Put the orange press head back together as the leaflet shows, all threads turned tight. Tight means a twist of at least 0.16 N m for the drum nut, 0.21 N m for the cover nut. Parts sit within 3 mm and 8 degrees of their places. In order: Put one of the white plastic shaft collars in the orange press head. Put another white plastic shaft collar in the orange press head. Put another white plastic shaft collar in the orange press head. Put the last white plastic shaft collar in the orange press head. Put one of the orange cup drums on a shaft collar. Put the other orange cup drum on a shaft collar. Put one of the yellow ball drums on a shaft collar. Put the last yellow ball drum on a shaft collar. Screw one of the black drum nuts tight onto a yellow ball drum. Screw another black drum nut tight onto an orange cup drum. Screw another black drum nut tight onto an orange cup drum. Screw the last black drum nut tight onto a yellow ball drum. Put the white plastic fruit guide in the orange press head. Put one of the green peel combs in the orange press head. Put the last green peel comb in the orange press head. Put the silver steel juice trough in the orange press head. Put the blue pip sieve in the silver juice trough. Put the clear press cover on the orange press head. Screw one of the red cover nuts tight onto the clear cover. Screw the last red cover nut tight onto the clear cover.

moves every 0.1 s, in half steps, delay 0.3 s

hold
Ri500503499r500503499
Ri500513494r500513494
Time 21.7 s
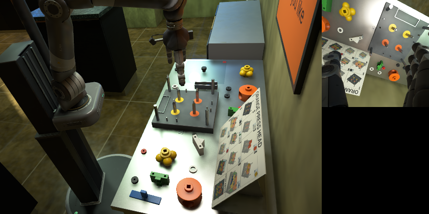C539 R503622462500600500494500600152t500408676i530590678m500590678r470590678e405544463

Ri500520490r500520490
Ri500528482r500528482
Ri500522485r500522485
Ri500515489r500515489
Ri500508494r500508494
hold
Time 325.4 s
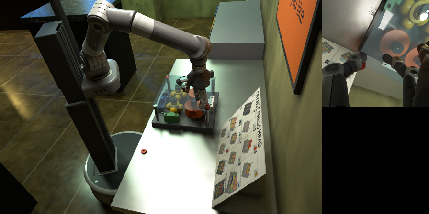C539 R524671468499600505480495598032t500472675i530599675m500527678r470598674e435568485

R533502485t500497501
R526500474t500495502
R514502466t500495502
R498502461t500493502
R481502462t500493502
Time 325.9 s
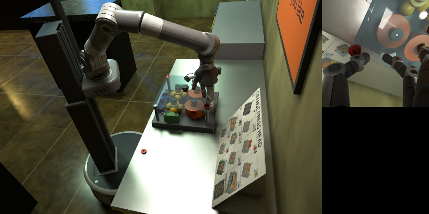C539 R533670468499600505479495598028t500476674i530599675m500527678r470598674e442574485

R468502468t500492502
R457502482t500494501
R458500500
R463500514t500501499e468476499
R471500524t500503499e473478502
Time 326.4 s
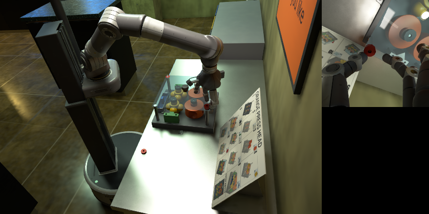C539 R531671460499600505479495598037t500467677i530599675m500527678r470598674e439573483

R483500532t500505499
R498498541t500506499
R495500530t500506499
R487500506t500506499
R491500473
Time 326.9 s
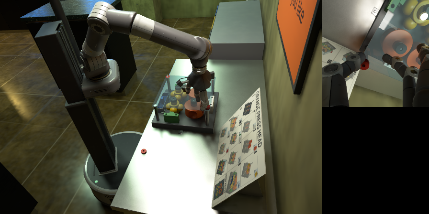C539 R523671465499600505480495598038t500465676i530599675m500527678r470598674e434568484

R506498445i500505497r500505498
R532500449t500500501i500515491m500501500r500512493
R556502471i500516490r500520488
R547502492i500516489r500518489
R520500498t500499500i500513490r500511493
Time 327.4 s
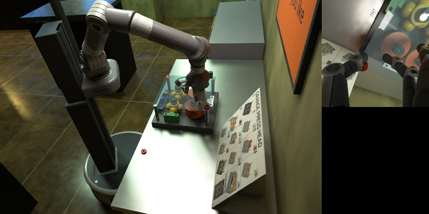C539 R523670460499600505480495598032t500471675i530601673m500527678r470600673e435571482

Rr500508494
Ri500506495r500505496
Rt500502500i500503497m500499500r500505496
Rt500511500m500491500
R499500502498502499500t500504499i500501500m500494499
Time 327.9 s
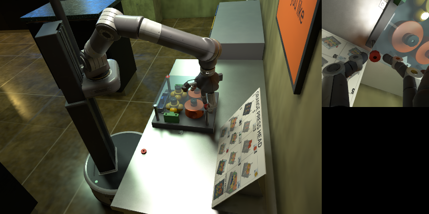C539 R531671457499600505479495598034t500470676i530622659m500527678r470621660e440575482

R499500502498530499500t500501500i500501499m500499500e504486519
R501500503500570500500t500505498i500500501m500494498e515478540
R501500503500592500500t500516494i500495505m500479492r500497503
R500500500500596500500t500526490i500493506m500465484r500493506
R497498501500596500500t500528488i500493506m500464481r500490508
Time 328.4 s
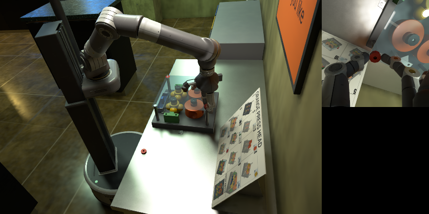C539 R531671458500600505497495600026t500474676i530624657m500523678r470625657e442572486

R499498502500596500500i500492506m500464481r500492507
R499498502500596500500i500492506m500463481r500492506
R499498502500598500500i500492506r500492505
R501498503500598500500i500492505r500492505
R501498503500596500500i500492505r500492505
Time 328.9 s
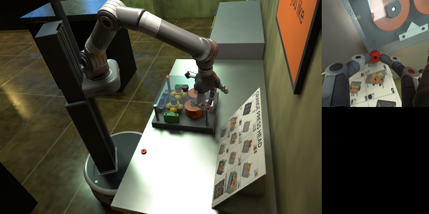C539 R531671457504600503578495562019t500477675i530616664m500520676r470615665e443568493

R501498503500596500500i500493504r500492505
R501498503500598500500i500493504r500493504
R501498503500600500500
R502500501500600500500i500495502
R502500501500600500500i500496502r500497501
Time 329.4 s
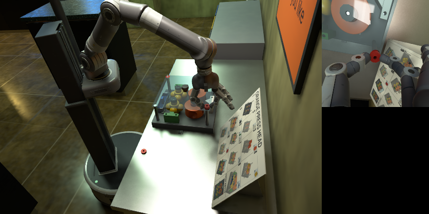C539 R531671457504600499596495472019t500477675i530604672m500520676r470603673e446566501

R502500501498602499500
R502500501500602500500i500496502r500497501e517504522
R502500501500602500500i500497501r500497501
R502500501500604500500
R502500501500606500500
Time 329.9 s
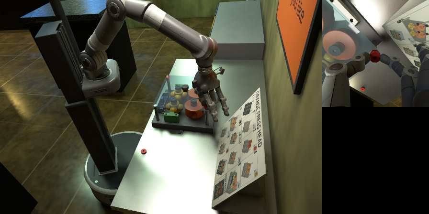C539 R530671457502600495530495405019t500477675i530598675m500520676r470598675e451566509

R501500498500606500500
R501500498499606502500
R501500498499606502500
R501502498500606500500e519516512
R500502500500606500500
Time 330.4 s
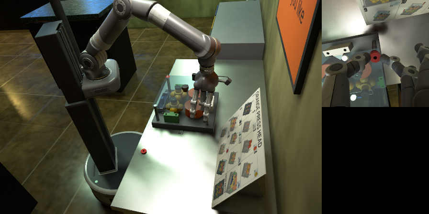C539 R530671458498600497435496424019t500477675i530595676m500520676r470595676e457570515

R501502498500586500500
R500502500500542500500
R498500499500510500500
hold
hold
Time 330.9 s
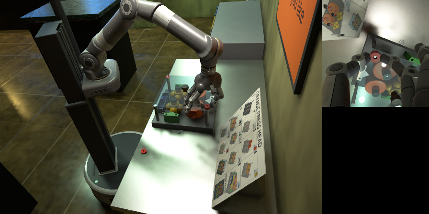C539 R531671458496600500400496504019t500478675i530595676m500520676r470595676e461573519

R498502499500528500500
R498502499500558500500
R498500499500568500500
R498500499500564500500
R498500499500538500500
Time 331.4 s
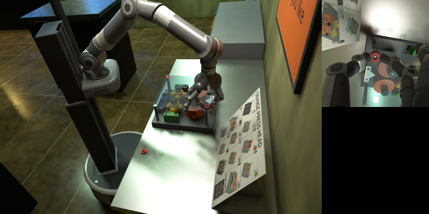C539 R531671458496600501404496527019t500477675i530595676m500520676r470595676e463574520

R498500499500512500500
hold
hold
Rt500513495m500480492
Rt500499500m500499500
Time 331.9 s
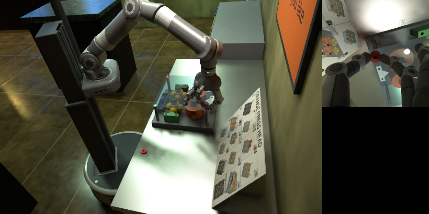C539 R531671458497600502417496555022t500476675i530595676m500521677r470595676e464575521

R498498499t500498500m500501500
Rt500498500m500502500
Rt500497500m500503500
R500500500500492500500t500494500i500508496m500507500r500508496
R499500502500454500500t500493500i500517491m500508501r500519490
R499498502500414500500i500517490m500506501r500520488
R500498500500396500500i500516489r500517489
R502498501500392500500i500514489r500512491
R500500500500394500500i500511491m500501500r500509493e479484477
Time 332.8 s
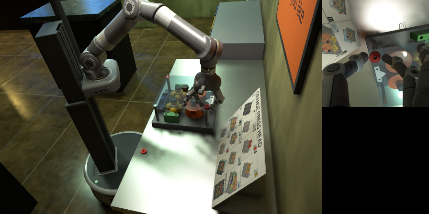C539 R530671458496600501406496532036t500469676i530606671m500528677r470607670e462574520

R500498500500394500500r500505495
R500500500500394500500i500504497r500503497
R502500501500394500500r500502498
R500500500500392500500r500505496
R498498499500394500500
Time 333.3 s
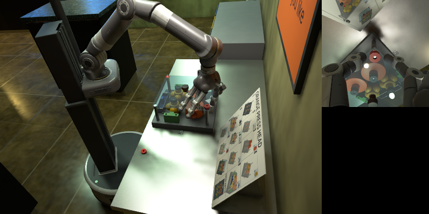C539 R531671457497600497424495435040t500467676i530623658m500530678r470622659e457570514

R497500501500396500500r500503497
R499500502500402500500
R502498501500438500500
hold
hold
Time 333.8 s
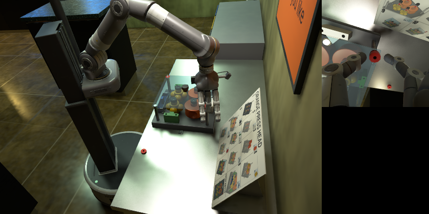C539 R531671458501600495517495402040t500467676i530624657m500530678r470625657e451566509

hold
R498500499502474501500t500507500m500493500
R498500499502450501500t500511500m500488500
R498500499501464498500t500511500m500488500
R498500499t500502500m500497499
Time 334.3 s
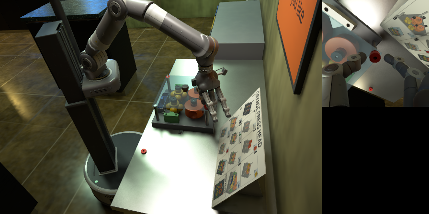C539 R531671458502600495537495407040t500467676i530624657m500530678r470625657e450566508

Rt500509497i500496504m500485494r500495504
Rt500519492i500493506m500470486r500493506
Rt500526488i500493506m500462480r500493506
Ri500492506r500492506
Rt500526488i500492506m500462480r500492506
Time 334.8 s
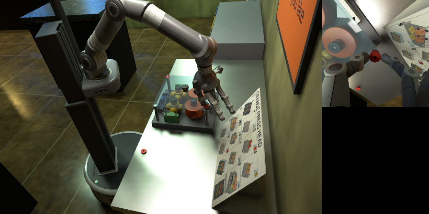C539 R531671457503600496556495417023t500475676i530623658m500521677r470623659e449566506

R500498500500506500500t500526489i500492506r500492506e498500496
R500498500500536500500i500492505r500492505e505502503
R500498500500570500500i500492505r500492505
R500500500500584500500i500492505r500492505
R500500500500586500500i500492504r500492505
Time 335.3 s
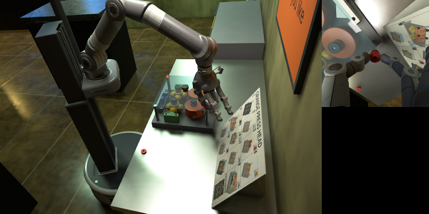C539 R530671457503600496551495414021t500476675i530611668m500520677r470611667e449566506

R500500500499586502500i500494503r500492504
R501502498499580502500
R501502498500548500500i500495502
Rr500497501
R501502498500502500500
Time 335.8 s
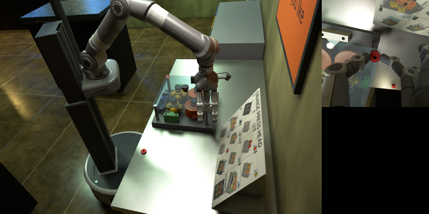C539 R530671458499600495473495404020t500476675i530600674m500520677r470599675e455568512

hold
hold
R501502498500534500500
R501502498500572500500
R501500498500584500500
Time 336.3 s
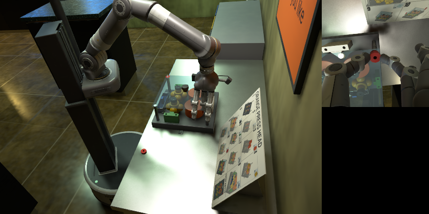C539 R530671458498600496459495409020t500476675i530596676m500520677r470595676e455569513

R499500497500586500500e514510508
R499502497500586500500
R498502499500580500500
R498500499499550502500
hold
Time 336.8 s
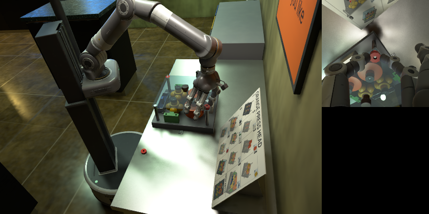C539 R531671457496600498411496455019t500477675i530595676m500519677r470595676e459571516

R500500500500502500500
hold
R497500501500508500500
R497500501500546500500
R498500499500580500500
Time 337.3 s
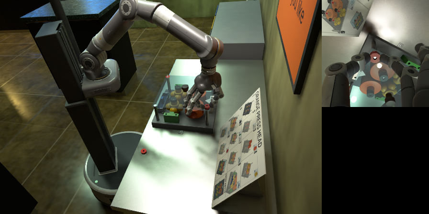C539 R531671457496600499401495484019t500477675i530595676m500519677r470595676e460572517

R500500500500560500500
hold
hold
hold
R498500499500536500500
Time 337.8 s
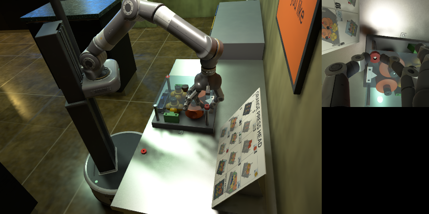C539 R531671457496600501403496524019t500477675i530595676m500519677r470595676e462574519

R498500499500564500500
R499500502500546500500
R499500502500518500500
hold
hold
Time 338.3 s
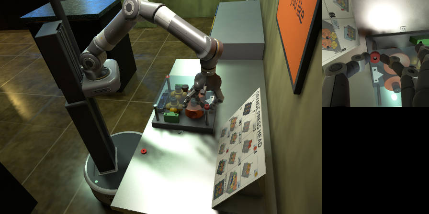C539 R531671458496600502413496549020t500477675i530595676m500520677r470595676e464575521

Rt500513495m500480492
R498498499t500499500m500499500
Rt500499500m500501500
Rt500498500m500502500
Rt500497500m500503500
R500496500t500492500i500508496m500509500r500508496
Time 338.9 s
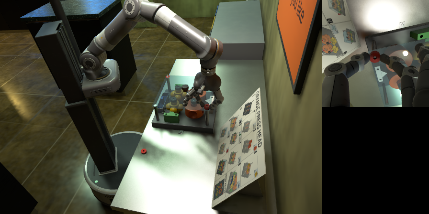C539 R530671457496600502414496551024t500474675i530595676m500521677r470595676e464575521

R500478500t500485500i500518490m500515500r500516491
R496460500500498500500t500488500i500520488r500517491
R474460493500482500500t500493500i500518488r500516490
R450476483500464500500i500513490r500514490
R426506475502452501500i500509493r500511491
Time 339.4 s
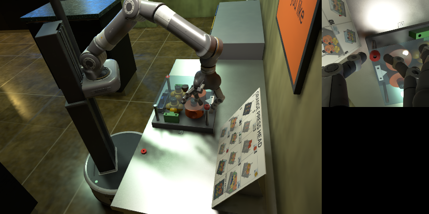C539 R530667457496600502414496552048t500463676i530610668m500534678r470608669e463574521

R413532469502444501500e453462480
R409544469500440500500i500503498r500504496
R409546469500440500500r500502498
R409546472500440500500
R410546470499440502500
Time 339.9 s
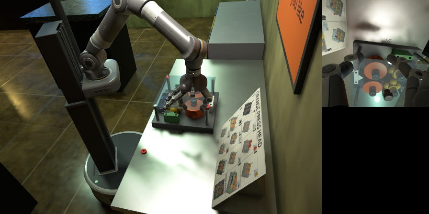C539 R510670450496600500400496507054t500461676i530624657m500537678r470623658e451563518

R410546470499440502500i500501499
R410546470500440500500
R409546469500442500500
R409544469500442500500
R412544471499442502500
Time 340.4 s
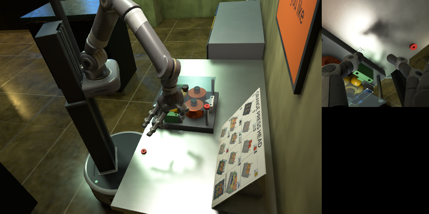C539 R484683442496600498414496450054t500461676i530624658m500537678r470624657e441558510

R414544472499442502500
R422540475500448500500e461498457
R432534476500456500500
R446526480500466500500
R462520488500474500500
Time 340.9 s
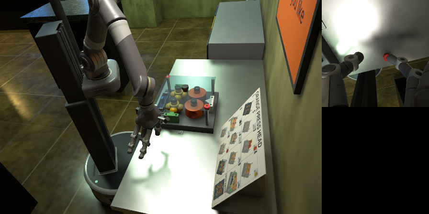C539 R460696434498600496453495412054t500461676i530623658m500537678r470624657e431557499

R480510494500486500500
R492502497
hold
hold
R501510498500506500500t500504500m500497500
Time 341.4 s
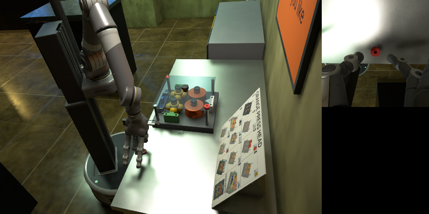C539 R451700431499600496472495404054t500461676i530623658m500537678r470624657e426557494

R500522496500510500500m500496500
R499528497499508502500t500505500
R499528497497504501500t500505500m500496500
R500522500t500505500m500496500
R500516500t500504500
R500508500t500504500m500496500
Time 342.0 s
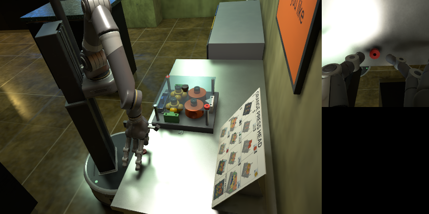C539 R451705430498600495467495406046t500464676i530623658m500534677r470624657e429560491

Rt500504500
Rt500504500m500496500
Rt500504500m500496500
R500502500500500500500t500504501m500496501
Rt500504501m500496501
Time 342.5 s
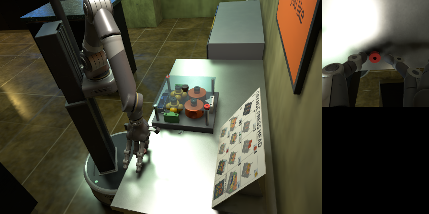C539 R451708430498600495467495406036t500470676i530623658m500529677r470624657e430561490

Rt500504500m500496500
R498500499t500505500m500495500
R498494499t500506500m500495500
R498486499t500502499i500501499m500497499
R500474500t500505498i500499501m500490496r500497503
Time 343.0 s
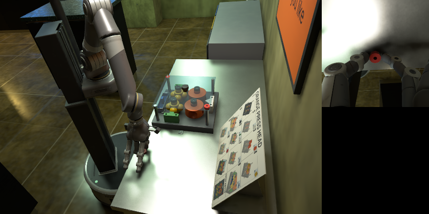C539 R451708430499600495467495406026t500474676i530623658m500523678r470624657e429561490

R502466501t500509496i500495504m500483493r500494505
R502470501t500511496i500491507m500482493r500493506
R500476500t500512496i500491507r500492506
Ri500492506r500492506
R500496500i500492505r500492506
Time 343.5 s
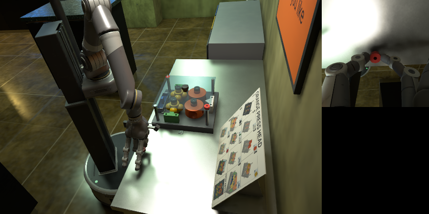C539 R451702430499600495467495406022t500476676i530620661m500521677r470621660e427558494

Ri500492505r500492505
Ri500492505r500492505
R500496500i500492505r500492505
R500478500i500493504r500492505
R501456503500498500500r500492504
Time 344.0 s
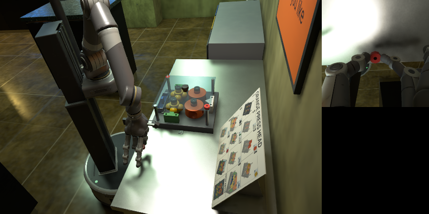C539 R451699430498600495467495406021t500477676i530607670m500521677r470609669e427557495

R503436514500492500500r500493503
R507426526500484500500i500498501r500495502
R515424547500470500500i500497501r500496502
R521430568502458501500
R526442580502448501500
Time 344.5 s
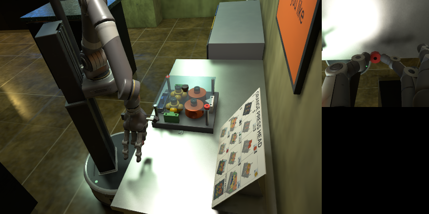C539 R452688432499600494471494404021t500477676i530600674m500521677r470597675e421551503

R528454588502442501500i500497501
R529464594502440501500
R529472596502438501500
R531478597502438501500
R532482596502438501500
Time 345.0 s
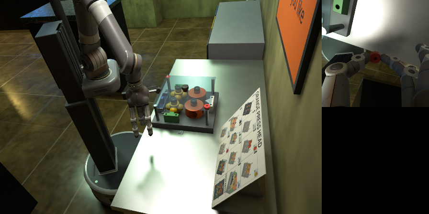C539 R458672453501600494517494402021t500477676i530596676m500521677r470594676e409542520

R533484598503436499500
R533484598503436499500
R531484597502438501500
R531484597502438501500
R533484598503436499500
